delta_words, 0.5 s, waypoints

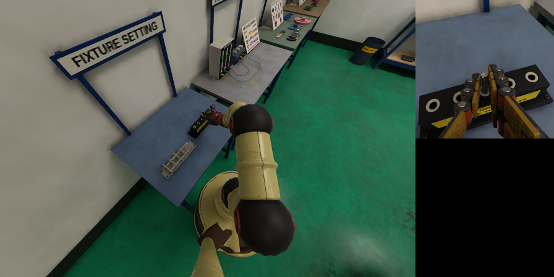R -32 772 672, -53 57 63, 77 1 64, 11. Camera 889, 0 85 53, 100 0 0

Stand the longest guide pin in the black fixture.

R down 8 near 1 tipaway 0 close 11
